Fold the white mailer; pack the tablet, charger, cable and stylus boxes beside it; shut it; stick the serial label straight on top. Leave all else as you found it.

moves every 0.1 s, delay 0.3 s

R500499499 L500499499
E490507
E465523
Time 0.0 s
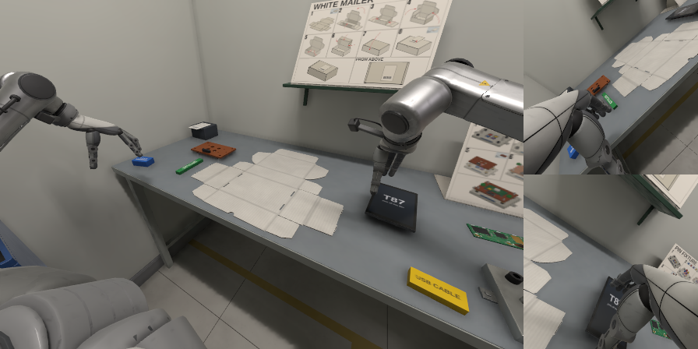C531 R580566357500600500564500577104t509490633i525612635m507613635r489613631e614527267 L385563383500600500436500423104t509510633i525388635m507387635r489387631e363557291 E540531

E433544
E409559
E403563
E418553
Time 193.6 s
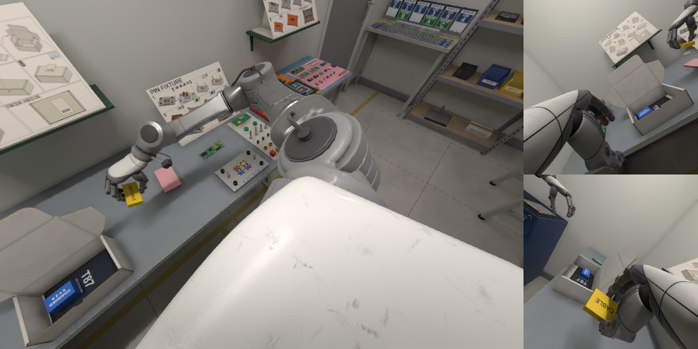C555 R393632324474595483422469445036t514523634i524575635m506575635r489575631e500568379 L379627195468591528569542441056t513485634i525414636m507413636r489412631e412529107 E440555

R504501473498510505500t499526493e503530494
R506501473498510505500t499526493e512550490
R508501475499510505500t499526493e518560486
R509500476499511506500t498526493e519564480
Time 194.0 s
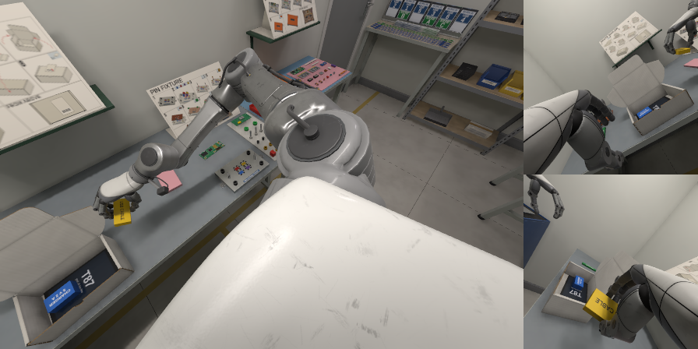C555 R391632310463591483419460458036t514523634i524575635m506575635r489575631e493563378 L379627195468591528569542441056t513485634i525414636m507413636r489412631e412529107 E440555

R511499475499512506500t498526493e519565473
R514498473499514507500t498526493e518564466
R519499472499517508500t498526493e518563460
R524499473500518509500t498526493e516556458
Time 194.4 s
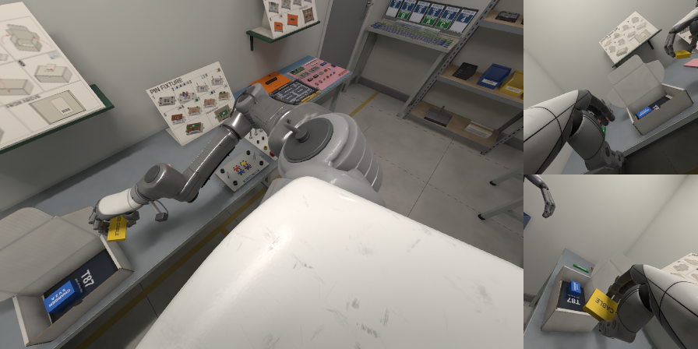C555 R393633298455588487416453472036t514523634i524575635m506575635r489575631e499585372 L379627195468591528569542441056t513485634i525414636m507413636r489412631e412529107 E440555

R527499475501517509500t498526493e513545461
R527499479501516508500t498526493i499487496e510534467
R527501484501514507500t498526493e508525473
R525501488501512506500t498526493e506518479
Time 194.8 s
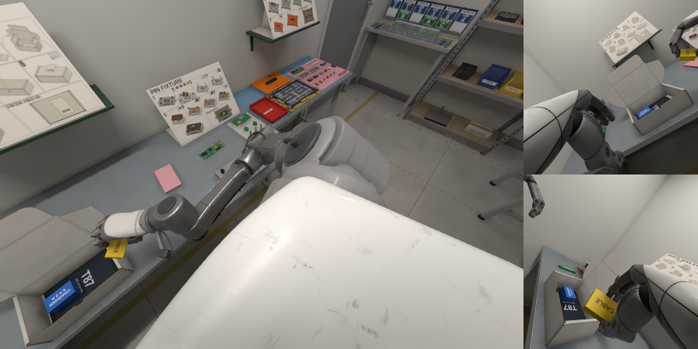C555 R400633287445583498417445492036t514523634i524575635m506575635r489575631e506611357 L379627195468591528569542441056t513485634i525414636m507413636r489412631e412529107 E440555

R522501491501509505500t498526493e504513484
R518501493501507504500t498526493e502509488
R514501496501505503500t498526493e501506492
R509500498500503501500t498526493e500503495
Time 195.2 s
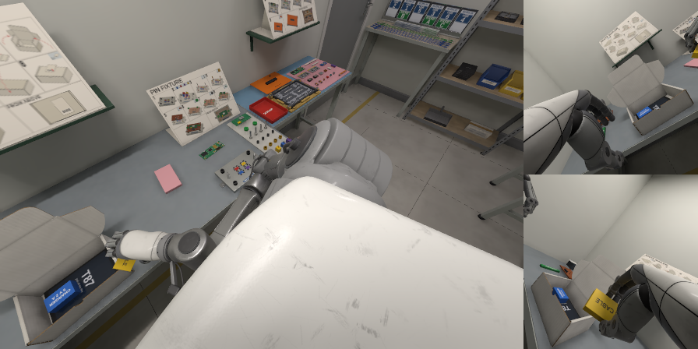C555 R412633279437577512424436510036t514523634i525575635m506575635r489575631e511624343 L378627195468591528569542441056t513485634i525414636m507413636r489412631e411529107 E440555

Rt498526493
Rt497526493
R501499500t497526493
Rt497526493
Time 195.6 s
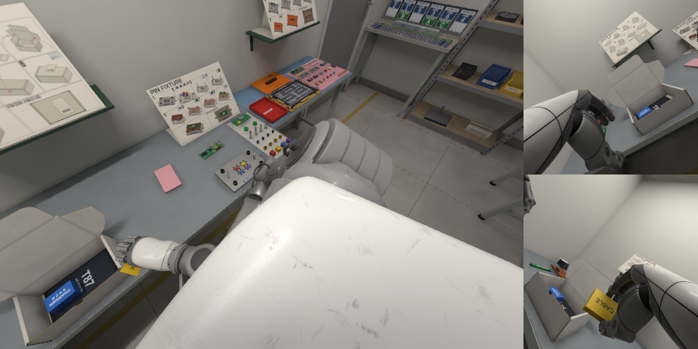C555 R417633278435574516427433514036t514523634i525575635m506575635r489575631e511626341 L378627195468591528569542441056t513485634i525414636m507413636r489412631e411529107 E440555

Rt497526493
Rt497526493
R502499501t497526493
Rt497526493
Rt497526493
Rt497526493
Rt497526493
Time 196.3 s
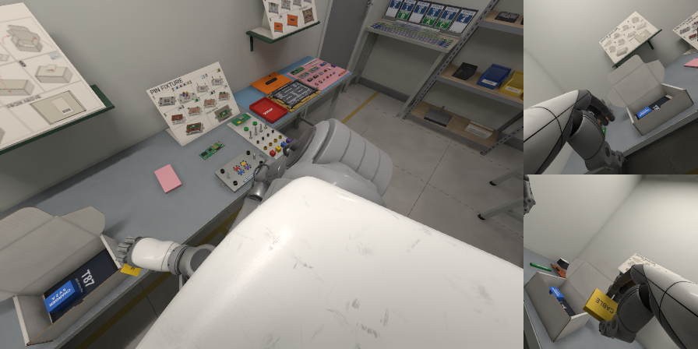C555 R417633278436575517427434514036t514523634i525575635m506575635r489575631e511626341 L378627195468591528569542441056t513485634i525414636m507413636r489412631e411529107 E440555

Rt497526493
Rt497526493 B501502499
Rt497526493 B505509493
Rt497526493 B511520484
Rt496526493 B518531475
Rt496526493 B524540468
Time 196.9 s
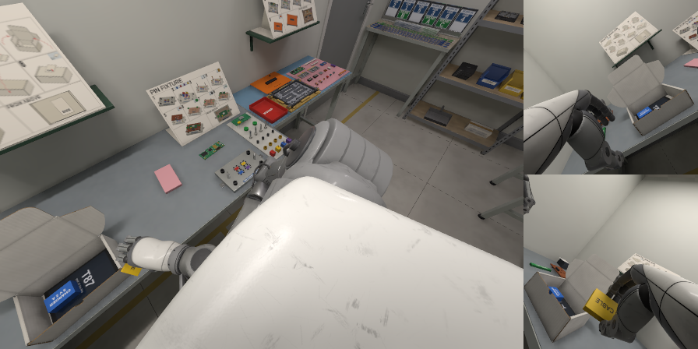C555 R416633278435575517427433514036t514523634i525575635m506575635r489575631e511626341 L378627195468591528569542441056t513485634i525414636m507413636r489412631e412529107 E440555

Rt496526493 B529546463
Rt496526493i500487497 B531550460
Rt496526493 B531552459
Rt496526493 B530550461
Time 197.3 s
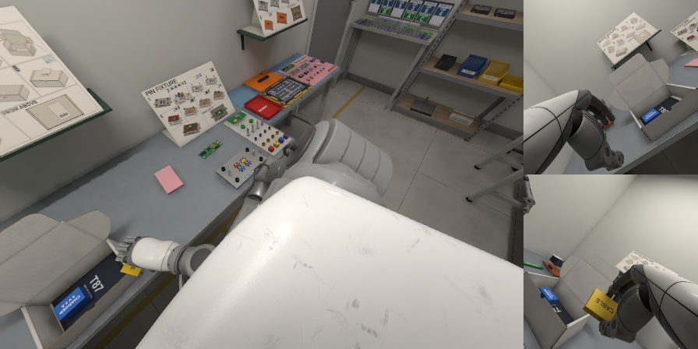C555 R416633278435575517427433514036t514523634i525575635m506575635r489575631e510626341 L378627195468591528569542441056t513485634i525414636m507413636r489412631e411529108 E440555

Rt496526493r500497500 B527544465
Rt496526493 B523537470
Rt496526493 B517528477
Rt496526493r500496499 B510518486
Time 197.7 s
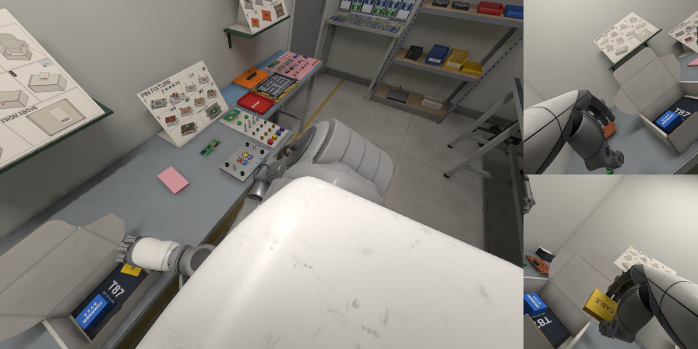C555 R417633278436575517427434514036t514522634i526575635m507575635r489575631e513626343 L379627195468591528569542441056t513485634i525414636m507413636r489412631e416529108 E440555

Rt496526493
R504498501500500501500t496526493
Rt496526493
R501500500t496526493
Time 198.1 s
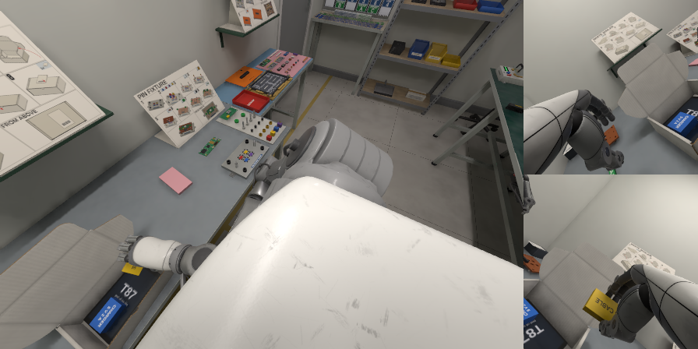C555 R418633278436575517426434514036t514523634i526575635m507575635r489575631e513626342 L380627195469591528569542441056t513485634i525414636m507413636r489412631e413529108 E440555

Rt496526493
Rt496526493
Rt496526493
Rt496526493
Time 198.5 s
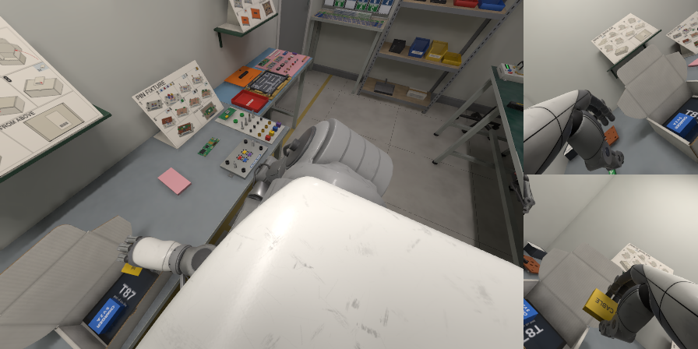C555 R417633278435574517427433514036t514523634i526575635m507575635r489575631e511626341 L378627195468591528569542441056t513485634i525414636m507413636r489412631e411529107 E440555

Rt496526493
Rt496526493
Rt496526493 E503500
Rt496526493 E519500
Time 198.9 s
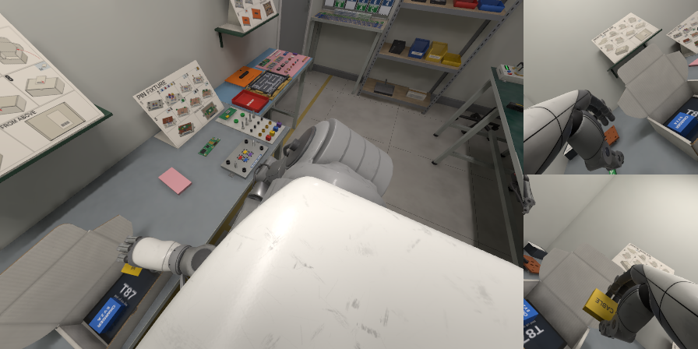C555 R417633278435574517427433514036t514523634i526575635m507575635r489575631e511626341 L378627195468591528569542441056t513485634i525414636m507413636r489412631e411529107 E440555

Rt496526493 E546500
Rt496526493 E578500
Rt496526493i498487497 E608500
Rt496526493 E631501
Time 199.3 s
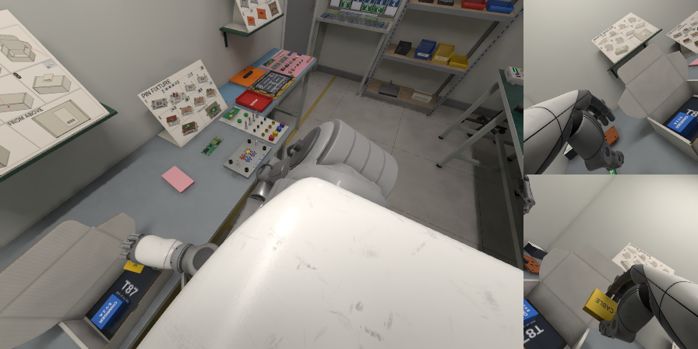C555 R419633281436574519428433517036t514523634i526575635m507575635r489575631e516626341 L377627200470591529567542438056t513485634i525414636m507413636r489412631e406529111 E443555

Rt496526493 E646501
Rt496526493 E651501
Rt496526493 E645500
Rt496526493 E629500
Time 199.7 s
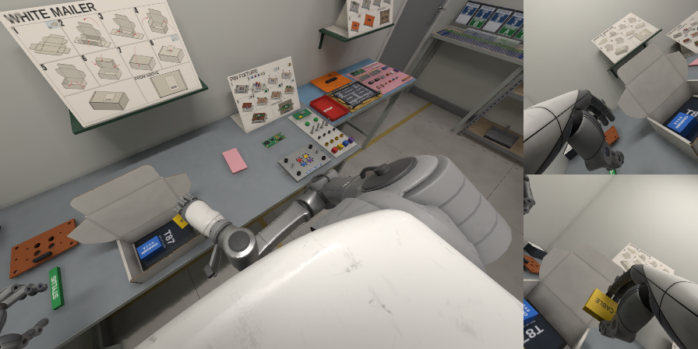C555 R450633313452574547443433548036t514523634i525575635m507575635r489575631e563626322 L375627260486591540531542415056t513485634i525414636m507413636r489412631e361529168 E470555

Rt496526493 E604500
Rt496526493 E573500
Rt496526493
Rt496526493
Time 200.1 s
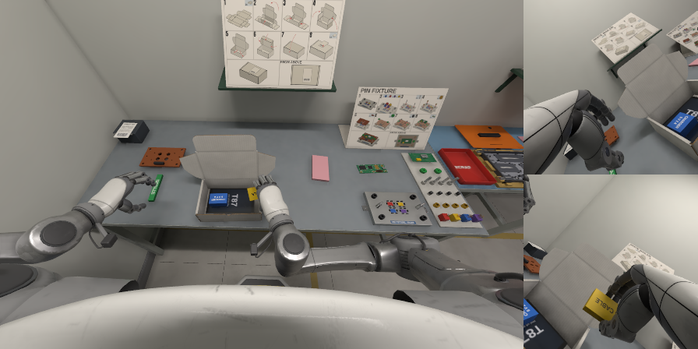C555 R506633328488574566482433572036t514523634i525575635m507575635r489575631e603626268 L414627328512591540476542413056t513485634i525414636m507413636r489412631e349529261 E505555

Rt496526493
Rt496526493
Rt496526493
Rt496526493
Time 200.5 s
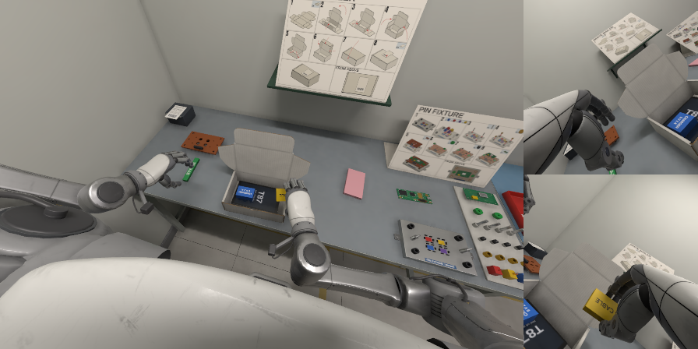C555 R524633325501574567496433574036t514523634i525575635m507575635r489575631e608626248 L434627342519591537460542419056t513485634i525414636m507413636r489412631e357529289 E516555

Rt496526493
R497503504497502501500t496526493m500493498
R486513517488506502500t495526493
R477522527480509503500t495526493e452515525
R474524530478511503500t495526493e446512529
R474524531477511503500t495526493e444507529
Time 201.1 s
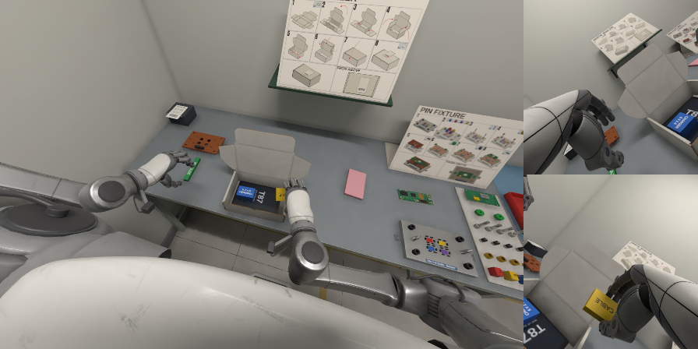C555 R523635327502577563499437577036t514523634i525575635m507575635r489575631e606626249 L434627342519591537459542419056t513485634i525414636m507413636r489412631e357529290 E516555

R475524530477511504500t495525493e445503527
R479520524482509503500t495525493e454499523
R489509512490505502500t495526493
R498501502t495526493
